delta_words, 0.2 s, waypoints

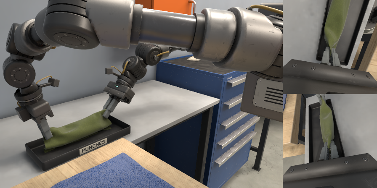R -122 355 775, -49 71 -50, -71 0 70, 7. L -275 355 622, 17 97 17, 71 0 -70, 6. Base. Camera 1267, 1 33 94, 100 -3 0

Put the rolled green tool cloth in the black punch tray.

R right 17 down 26 near 16 tipaway 0 close 2 L right 17 down 26 near 17 tipaway 0 close 2 B500500500
